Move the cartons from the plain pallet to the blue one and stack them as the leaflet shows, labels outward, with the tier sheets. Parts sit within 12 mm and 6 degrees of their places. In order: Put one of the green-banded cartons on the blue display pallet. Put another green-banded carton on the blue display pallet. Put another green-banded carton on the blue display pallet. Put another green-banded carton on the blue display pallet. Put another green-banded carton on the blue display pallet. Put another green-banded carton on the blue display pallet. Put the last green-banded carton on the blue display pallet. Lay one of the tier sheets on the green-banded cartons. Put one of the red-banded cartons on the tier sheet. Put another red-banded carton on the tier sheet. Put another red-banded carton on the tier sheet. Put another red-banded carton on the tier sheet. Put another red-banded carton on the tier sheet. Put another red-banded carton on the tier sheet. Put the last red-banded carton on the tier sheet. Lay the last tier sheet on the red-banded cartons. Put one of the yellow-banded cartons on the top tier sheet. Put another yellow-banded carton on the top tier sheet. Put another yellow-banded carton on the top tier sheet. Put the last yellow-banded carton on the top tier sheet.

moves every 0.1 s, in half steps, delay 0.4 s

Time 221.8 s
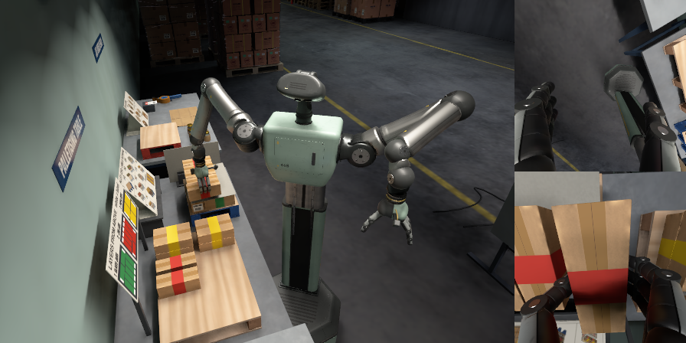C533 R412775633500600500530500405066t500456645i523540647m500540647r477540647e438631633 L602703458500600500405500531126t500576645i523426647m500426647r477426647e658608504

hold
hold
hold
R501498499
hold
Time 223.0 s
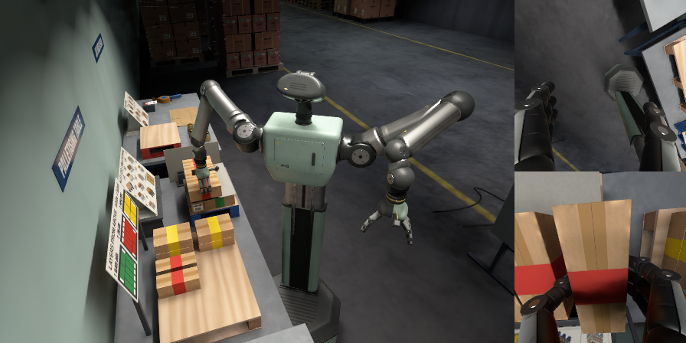C533 R412777634500600500529500404066t500456645i523540647m500540647r477540647e438632634 L602703458500600500405500531126t500576645i523426647m500426647r477426647e658608504

hold
R501506501
hold
R499498501
hold
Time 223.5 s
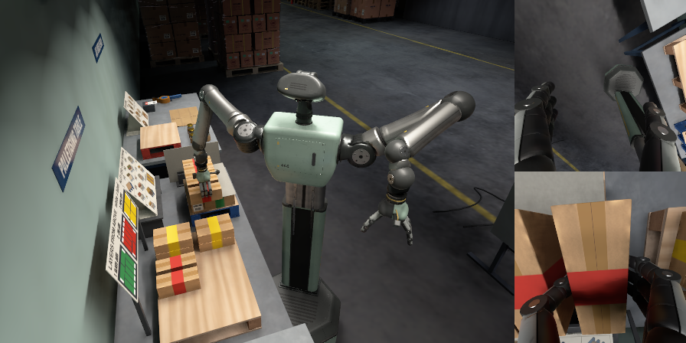C533 R413783635500600500529500404066t500456645i523540646m500540646r477540646e435638635 L603703458500600500405500531126t500576645i523426647m500426647r477426647e658608504

hold
hold
R500496500
hold
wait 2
Rt500516498m500492499r500492499
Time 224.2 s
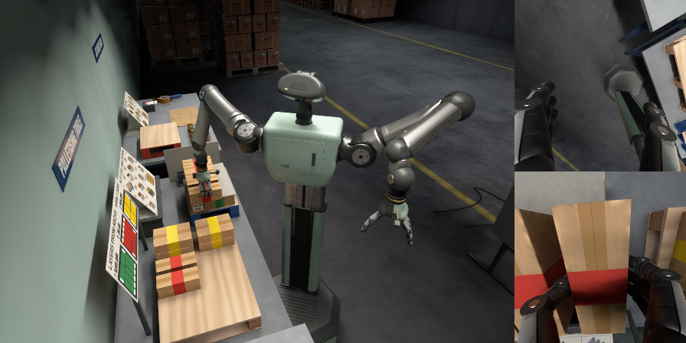C533 R412783635500600500529500404066t500456645i523540646m500540646r477540646e435638634 L602703458500600500405500531126t500576645i523426647m500426647r477426647e658608504

R503500500t500507500i500496500m500496500r500496500
Rt500499500i500501500m500500501r500500501
Rm500501500r500501500
Ri500501500
Rt500499500i500501500m500501500r500501500
Ri500502500m500502500r500502500
Rt500495500i500506500m500506500r500506500
Rt500495500
Rt500496500
Rt500499500
R501496499509500502500t500501500
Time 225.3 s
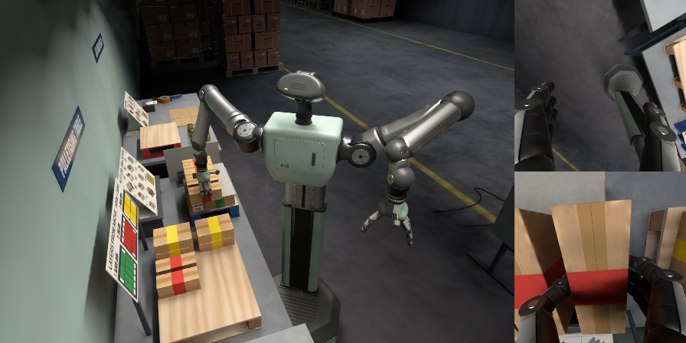C533 R412783635500600500529500404071t500453645i523542647m500542647r477542647e435638634 L602703458500600500405500531126t500576645i523426647m500426647r477426647e658608504

R501490499523502507500
R504484496532502509500
R504478493535500509500t500501500
R504476493535500509500
R504478493535500509500
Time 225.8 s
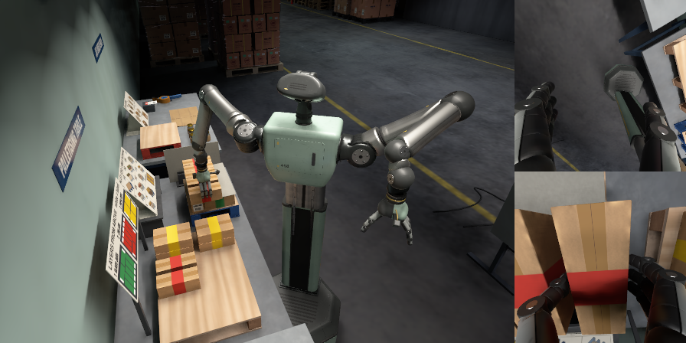C533 R413782635499600505529506404080t500450645i523547647m500547647r477547647e434637633 L602703458500600500405500531126t500576645i523426647m500426647r477426647e658608504

R501484499526500507500
R498492506513498503500
R497498516
R496500523
R495498527
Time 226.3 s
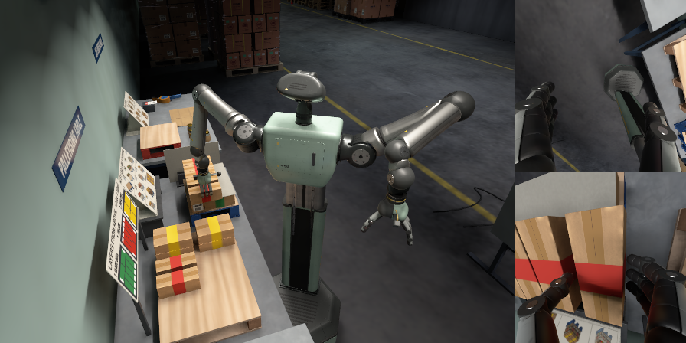C533 R413777634490593535526537411079t500450645i523547647m500547647r477547647e426636626 L602703458500600500405500531126t500576645i523426647m500426647r477426647e658608504

R494500524
R495500517i500499500m500499500
R498500511e509502508
Rr500498500e507502507
Ri500498500m500498500
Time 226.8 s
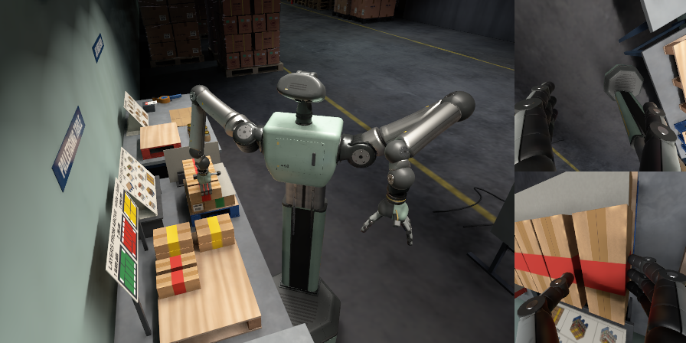C533 R412776638489592538527540412080t500450645i523548646m500548647r477548647e426635626 L603703458500600500405500531126t500576645i523426647m500426647r477426647e658608504

hold
hold
R500494500m500498500r500498500
R502468494
R502442483r500497500
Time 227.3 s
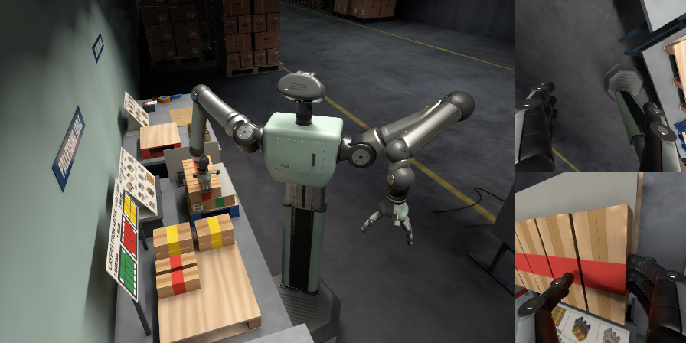C533 R411776640489592538527540412080t500451645i523548646m500548646r477548646e427635627 L602703458500600500405500531126t500576645i523426647m500426647r477426647e658608504

R493436451497498500500r500499500
R479446418496496499500i500501500m500501500
R468474394496492499500i500501500m500501500r500501500e475498477
R463500379494490498500e453526472
R462512370494490498500e441542467
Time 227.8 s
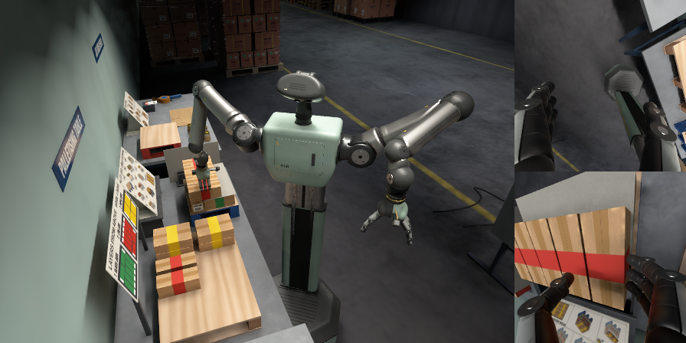C533 R410766635489592538527539412078t500451645i523547646m500547646r477546646e431627626 L602703458500600500405500531126t500576645i523426647m500426647r477426647e658608504

R468514376494490498500
R472512371494490498500
R480510375494492498500
R485510372494490498500
R487512373493490499500e452566449
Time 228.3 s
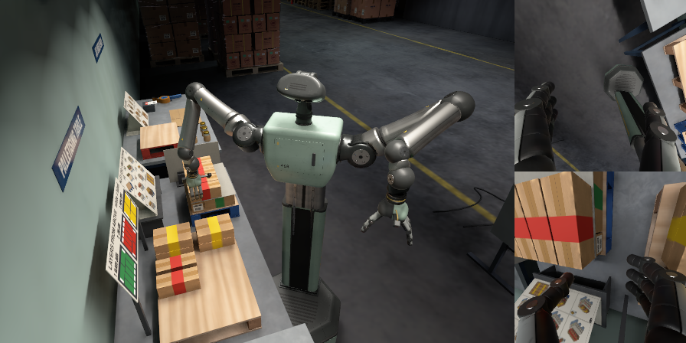C533 R401765603487594532535534413079t500451645i523547646m500547646r477547646e419633618 L602703458500600500405500531126t500576645i523426647m500426647r477426647e658608504

R492512373493490499500
R495512373494490498500
R502512374494490498500
R507512372493488496500
R512510372493488496500
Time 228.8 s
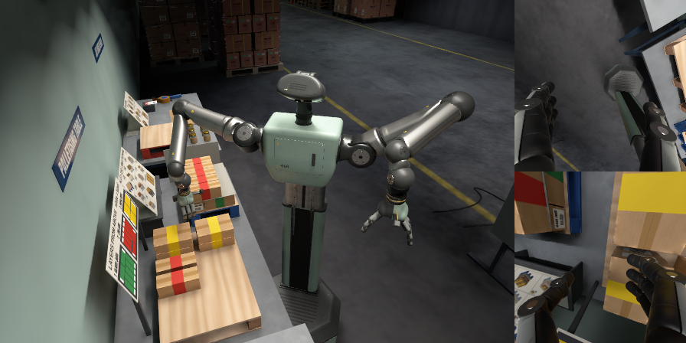C533 R397768568487596525544528415079t500451645i523547646m500547646r477547646e405649603 L602703457500600500405500531126t500576645i523426647m500426647r477426647e658608504

R518510374494490498500
R524510374494490498500
R527512377494490498500
R534512375493490496500e499544395
R541512376493488496500e503520388
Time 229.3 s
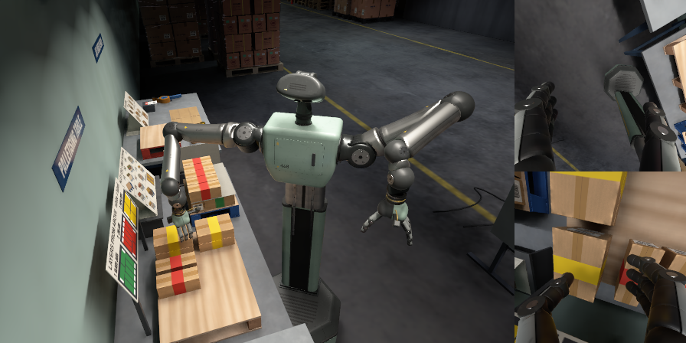C533 R399771532488598518553522418079t500451645i523547646m500547646r477547646e397667582 L602703457500600500405500531126t500576645i523426647m500426647r477426647e658608504

R545510377493488496500e509504385
R547510384494490498500e516492383
R553510384494490498500e524484380
R557508385493490496500e533490385
R561510386494490495500
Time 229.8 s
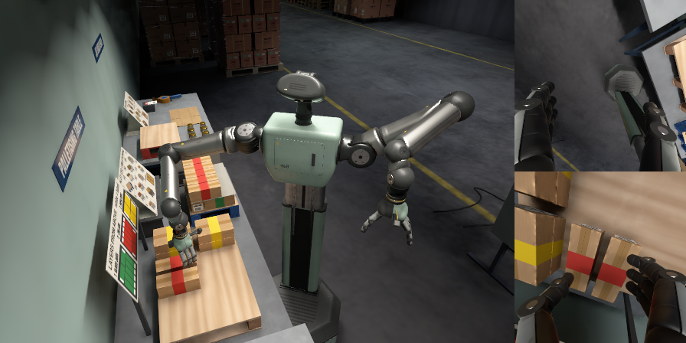C533 R408775498491599512562515423079t500451645i523547646m500547646r477547646e397677553 L602703457500600500405500531126t500576645i523426647m500426647r477426647e658608505

R566510390494490495500
R570510394494490495500
R574510395494490495500
R576510399494490498500
R579510399494490498500
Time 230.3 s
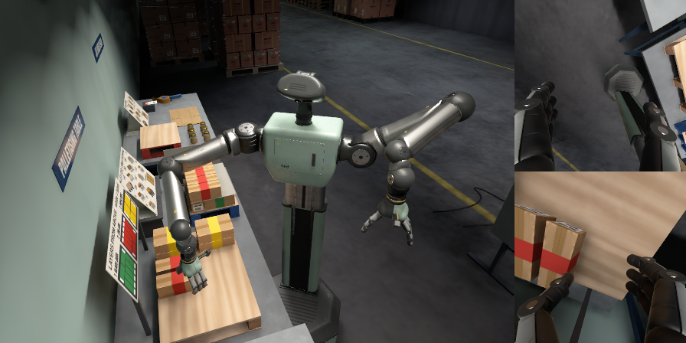C533 R424778466494600507569509428079t500451645i523547646m500547646r477547646e407676524 L602703457500600500405500531126t500576645i523426647m500426647r477426647e659608505

R579510405494490495500e586508416
R574508416494492495500
R557504436494494498500
R543504455497494497500
R521502479
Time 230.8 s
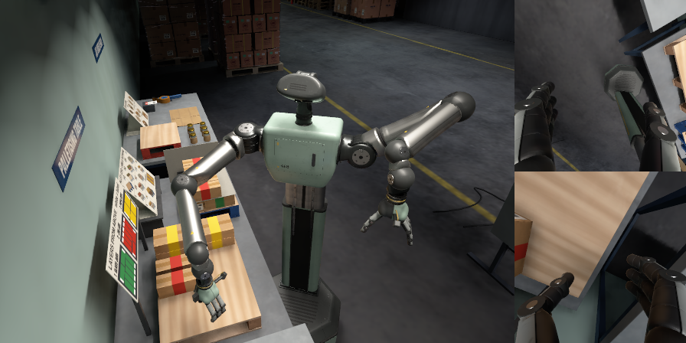C533 R442781440497600503575504434079t500451645i523547646m500547646r477547646e422680504 L603703457500600500405500531126t500576645i523426647m500426647r477426647e659608505

hold
hold
hold
hold
R499498504
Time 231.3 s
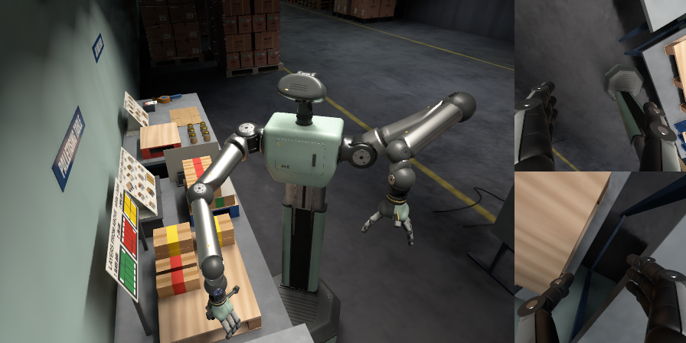C533 R455783427500600501578500438079t500451645i523547646m500547646r477547646e439681492 L603703457500600500405500531126t500576645i523426647m500426647r477426647e659608505

R498498506
hold
hold
hold
B500500497
B501502488
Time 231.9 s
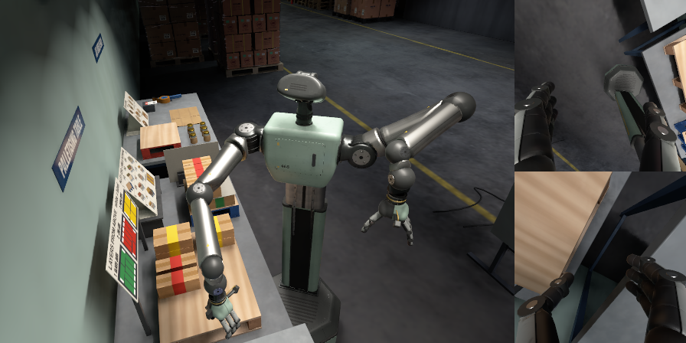C533 R454783427500600500578500438079t500451645i523547646m500547646r477547646e438681492 L603703457500600500405500531126t500576645i523426647m500426647r477426647e659608505

B502504475
B502505461
B503506450
B504507442
B504509432
B504510426
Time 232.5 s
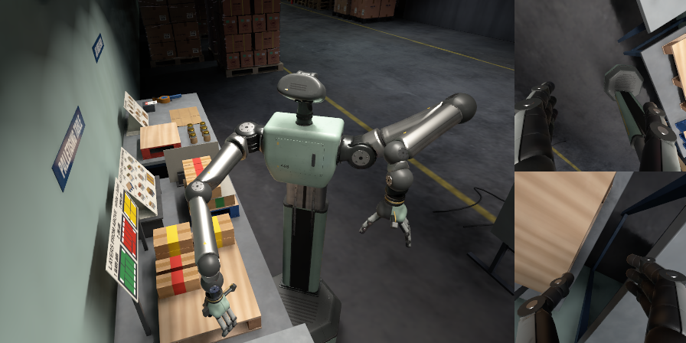C533 R448783431500600500575500434079t500451645i523547646m500547646r477547646e434681499 L598703454500600500407500536126t500576645i523426647m500426647r477426647e655608496

B505510424
B505509426
B505509426
B505509432
B504508438
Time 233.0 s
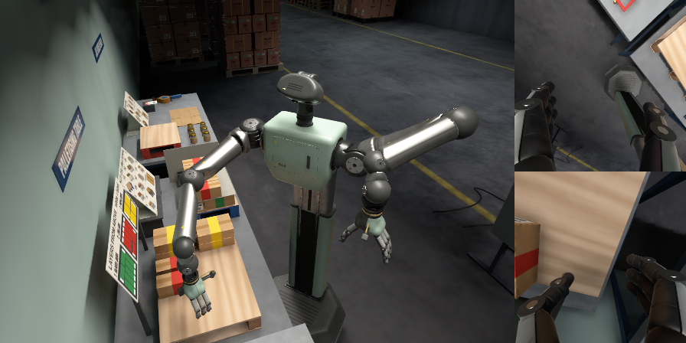C533 R422783455500600500557500418079t500451645i523547646m500547646r477547646e425681524 L573703440500600500418500557126t500576645i523426647m500426647r477426647e638608466

B503506448
B502505461
B502504473
B501502486
hold
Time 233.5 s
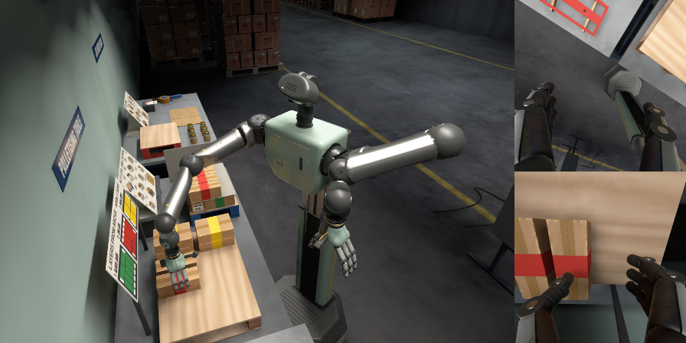C533 R402783485500600500534500406079t500451645i523547646m500547646r477547646e422681551 L544703433500600500435500576126t500576645i523426647m500426647r477426647e615608442

hold
hold
hold
hold
R499514501
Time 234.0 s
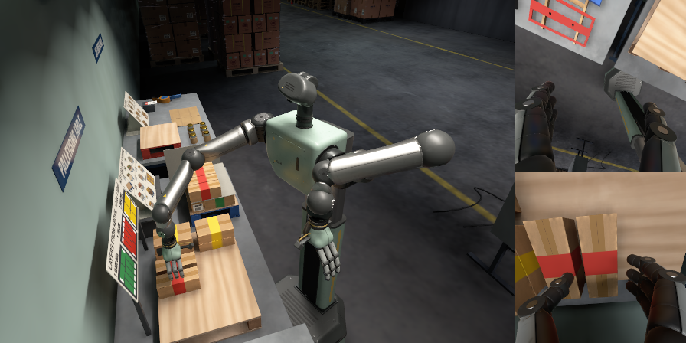C533 R398783494500600500527500404079t500451645i523547646m500547646r477547646e423681557 L536703432500600500441500580126t500576645i523426647m500426647r477426647e609608438

R496530499
R497538497
R497536497
R499540501
R500540503
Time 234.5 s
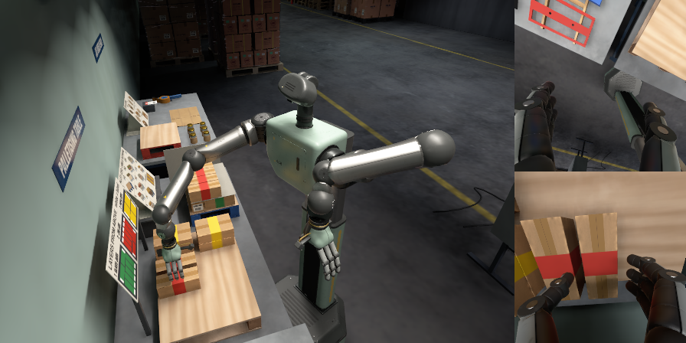C533 R397785494500600500527500404079t500451645i523547646m500547646r477547646e423682556 L536703432500600500441500580126t500576645i523426647m500426647r477426647e609608438

R503530503
R501516499
R501512499
R504516498
R503518500
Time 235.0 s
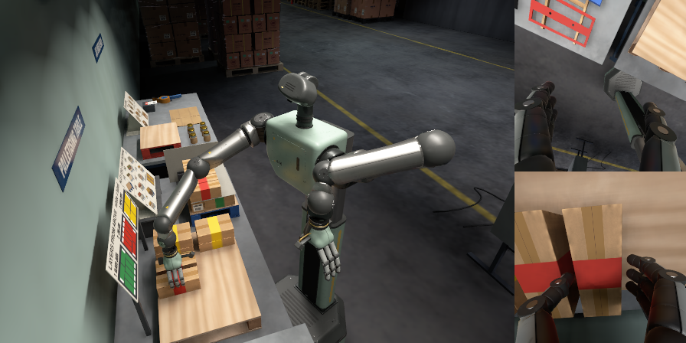C533 R397797493500600500528500404079t500451645i523547646m500547646r477547646e428690550 L536703432500600500441500580126t500576645i523426647m500426647r477426647e610608438

R503518500
hold
Rt500502500
hold
Rt500503500
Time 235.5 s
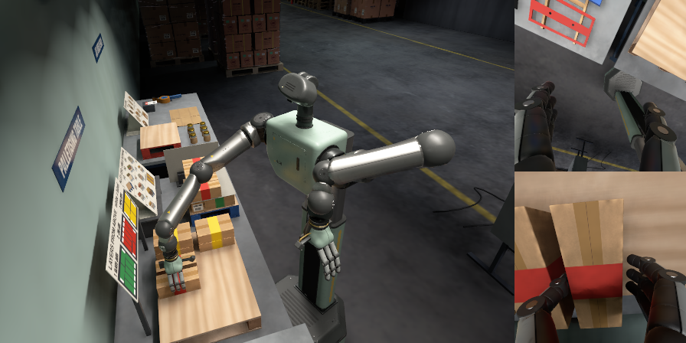C533 R397801492500600500527500404080t500449645i523547646m500547646r477547646e432693546 L536703432500600500441500580126t500576645i523426647m500426647r477426647e609608438

Rt500502500i500498500m500498500r500498500
Rt500501500i500495500m500495500r500495500
hold
Ri500495500m500495500r500495500
Ri500495500m500495500r500495500
Rt500504500i500499500m500499500r500499500
Rt500511500i500497500m500497500r500497500
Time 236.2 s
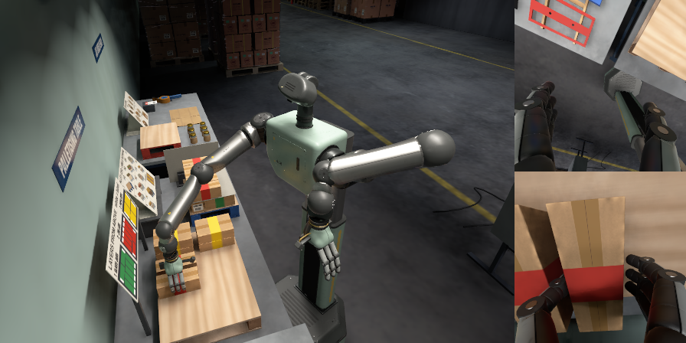C533 R397802492500600500528500404077t500449645i523544646m500544646r477544646e432693546 L536703432500600500441500580126t500576645i523426647m500426647r477426647e609608438

Rt500518500i500494500m500495500r500495500
Rt500521498i500492499m500492499r500492499
hold
Rt500520498i500489499m500488499r500488499
Ri500488499
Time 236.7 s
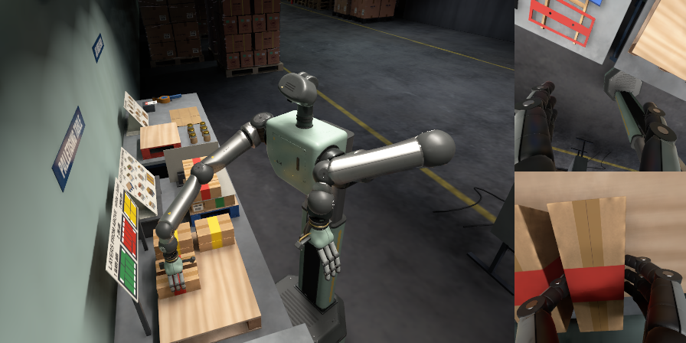C533 R397802492500600500528500404069t500454645i523540646m500540646r477540646e432693546 L536703432500600500441500580126t500576645i523426647m500426647r477426647e609608438

Rt500519498i500489499
Rt500518498i500490499m500490499r500489499
Rt500518498i500491499m500491499r500490499
Rt500517498
hold
Rr500491499
hold
R503500505
hold
Rt500516498i500492499
hold
R503482505
R503452505
R499416507499498501500
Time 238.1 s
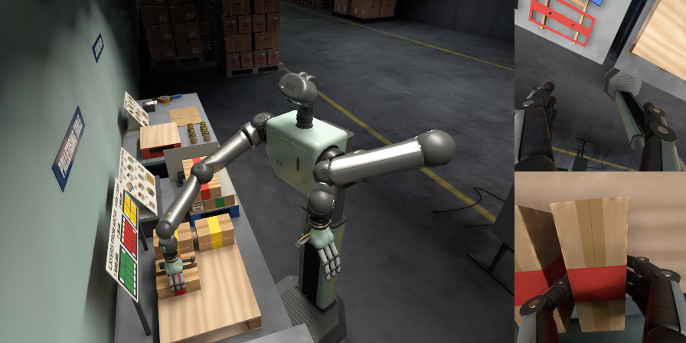C533 R397802492500600500528500404066t500455645i523539646m500539647r477539646e432693546 L536703432500600500441500580126t500576645i523426647m500426647r477426647e610608438

R501384514
R505380534500494500500e454432564
R509392559500488500500e457434579
R512410589501482499500e461432599
R517436611500478497500e468442611
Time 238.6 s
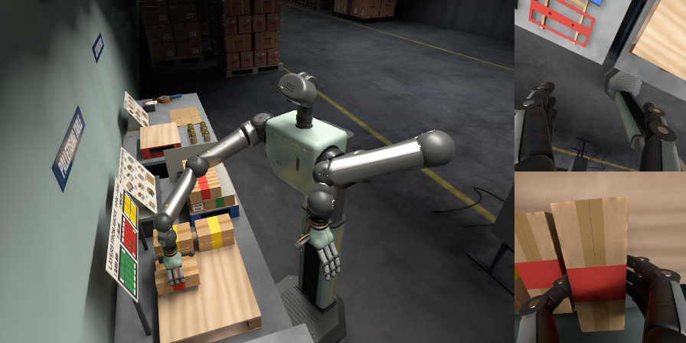C533 R397790493499600500529500404066t500455645i523539646m500539647r477539647e427688552 L536703432500600500441500580126t500576645i523426647m500426647r477426647e610608438

R519454621500476497500e480446616
R520460625501474499500e491454615
R522466626501474499500e503464617
R522474629501474499500
R520476628501474499500
